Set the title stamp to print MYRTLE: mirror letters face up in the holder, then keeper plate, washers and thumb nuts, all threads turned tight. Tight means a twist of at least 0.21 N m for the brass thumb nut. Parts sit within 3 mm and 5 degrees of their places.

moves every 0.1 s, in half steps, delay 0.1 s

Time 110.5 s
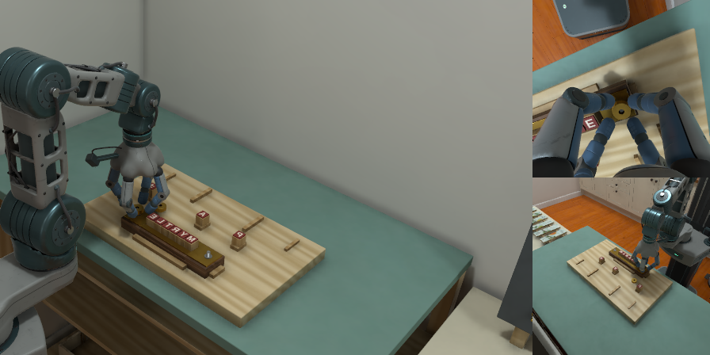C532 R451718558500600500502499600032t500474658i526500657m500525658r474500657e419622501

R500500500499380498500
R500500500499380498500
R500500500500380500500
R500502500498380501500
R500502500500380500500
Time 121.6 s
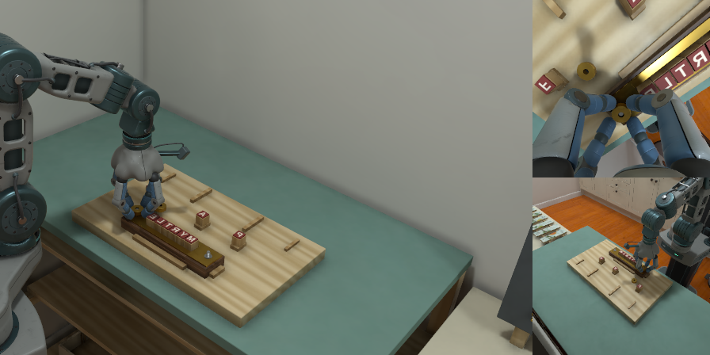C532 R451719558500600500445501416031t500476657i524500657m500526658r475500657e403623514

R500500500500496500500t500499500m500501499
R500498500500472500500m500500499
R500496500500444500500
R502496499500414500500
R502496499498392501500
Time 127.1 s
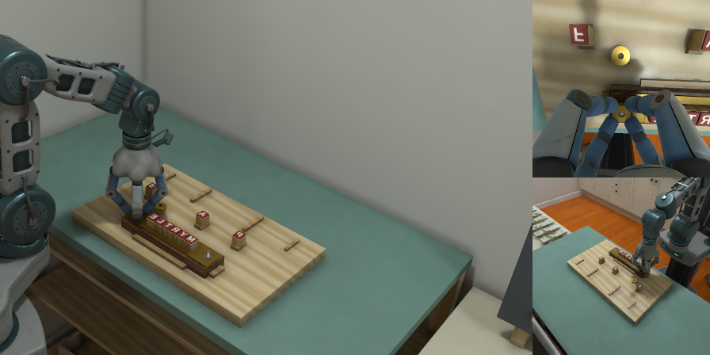C532 R451720559500600500507500400020t500481656i520500657m500520657r481500657e405623512

hold
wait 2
Rt500511495i481500491m500482491r518500490
Rt500499500i499500500m500499500r499500500
Rt500498500i502500500m500502500r498500500
R502500499500504500500t500496500i504500500m500504500r497500500
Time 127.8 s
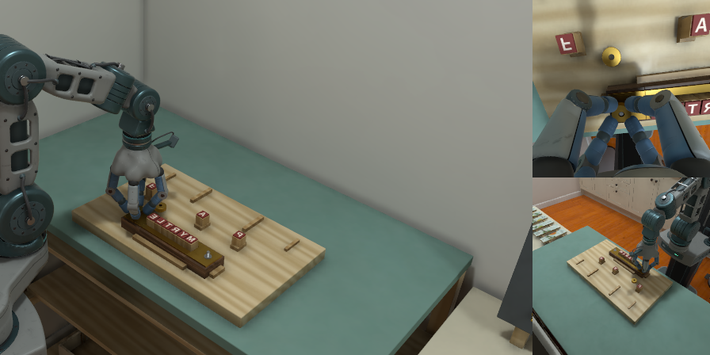C532 R451719558500600500500500400024t500479657i521500658m500521657r478500657e405623512

Ri504500499m500504499r498500499
hold
Ri502500500
hold
R500492500500498500500
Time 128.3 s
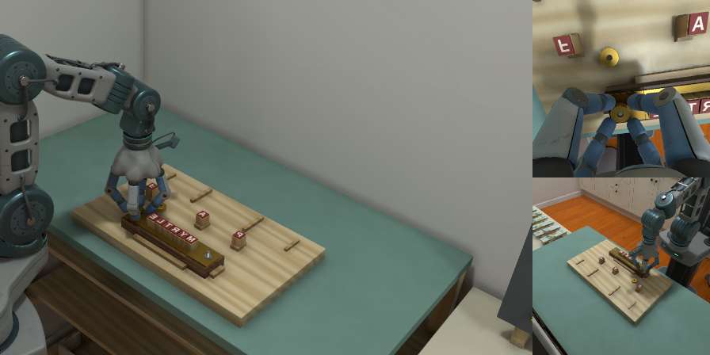C532 R451719558500600500499500400031t500476656i525500657m500525656r476500657e405623512

R501478502500494500500
R503466505500476500500t500499500i502500500m500501500r497500500
R507462510500448500500t500498501m500502501r497500501
R510472515500420500500t500497501
R512486518500396500500
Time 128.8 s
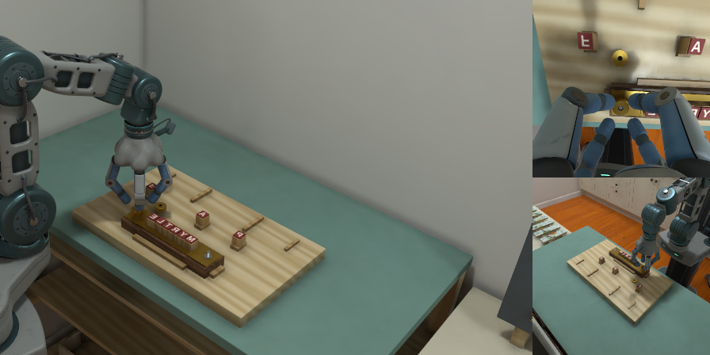C532 R452712560500600500534500406034t500474657i527500657m500527657r473500657e406623510

R513498520500384500500r499500500
R514502522500382500500m500501500
R514504522500382500500i501500500
R514504522500382500500
R514506522500382500500
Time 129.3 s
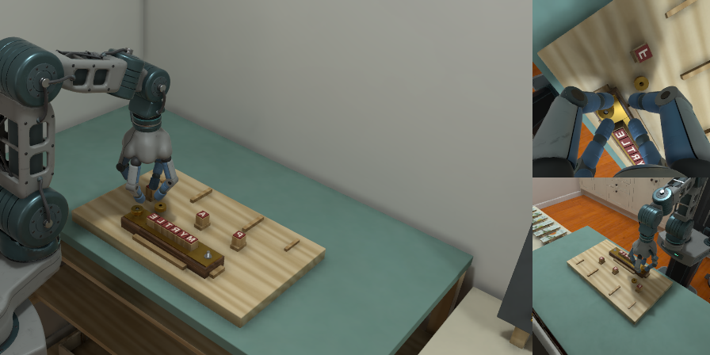C532 R456712566501600500599499485036t500473657i528500657m500528657r472500657e414623512

R514504522500382500500
R514504522500382500500
R514504522500380500500
R513504520500382500500
R513504520500388500500
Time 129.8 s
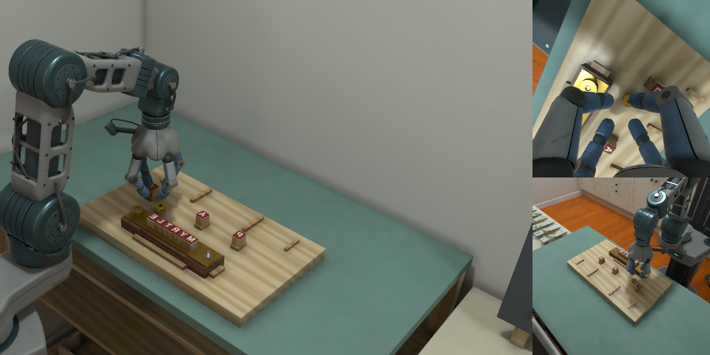C532 R459713572500600500559500581036t500473657i528500657m500528657r472500657e423624514

R511504517500406500500
R508502512500434500500
R504500507500462500500
R501500502500484500500
hold
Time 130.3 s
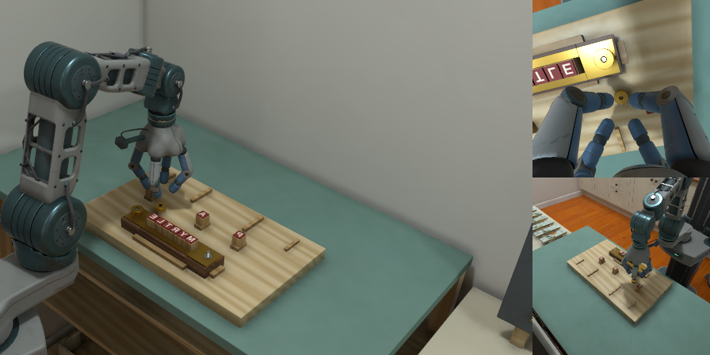C532 R461714574500600500509500600036t500473657i528500657m500528657r472500657e427625516

hold
R500512500
R500528500t500503499i495500499m500495499r505500499
R500542500t500502500i498500500m500498500r502500500
R500546500t500503499i495500498m500495498r505500498
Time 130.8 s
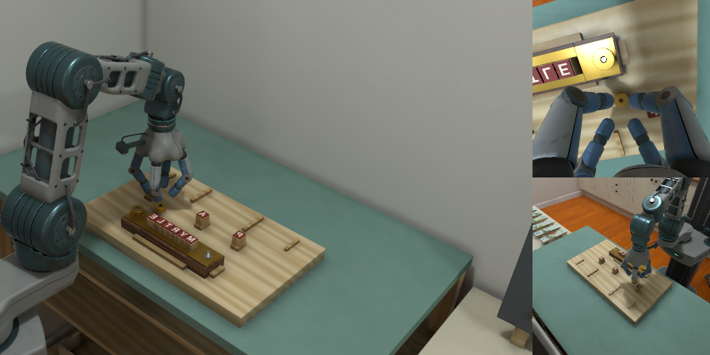C532 R461719574500600500510500600032t500474657i526500657m500525657r475500657e428625517

R500542500t500499501i501500501m500501501r499500501
R500534500t500499501i501500501m500501501
R502522499
R501510497t500505500i496500500m500496500r504500500
R499502498t500506500i495500500m500495500r505500500
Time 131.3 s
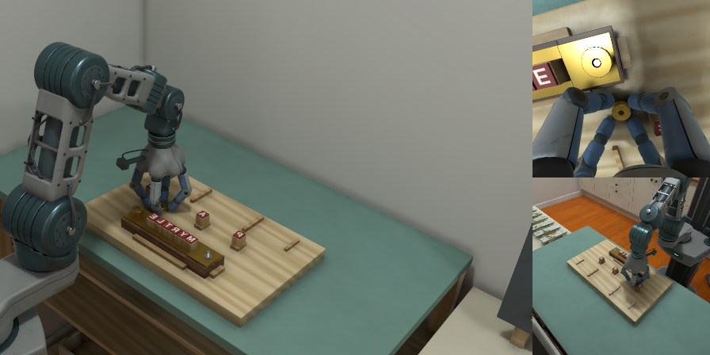C532 R461727574500600500510500600032t500475658i526500657m500525658r475500658e430626520

Rt500506500i495500500m500495500r505500500
Rt500506500i495500500m500498500r505500500
Rt500503498i497500498m500496498r503500498
Rt500506496i491500495m500490495r509500495
Rt500510494i486500492m500484492r514500492
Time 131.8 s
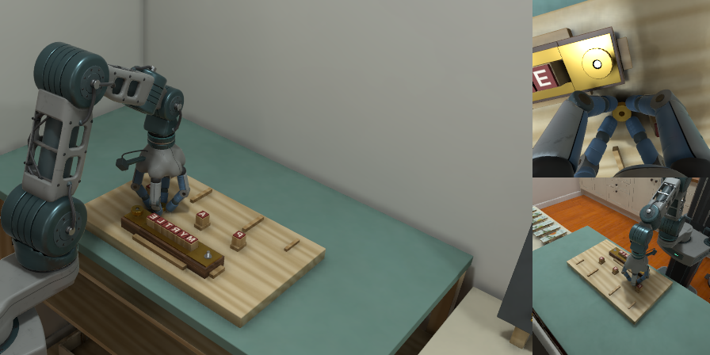C532 R461727574500600500510500600024t500479658i522500657m500522657r479500657e429626520

Ri485500493r515500493
Rm500485493
hold
hold
R503488498500496500500
R506474491500490500500
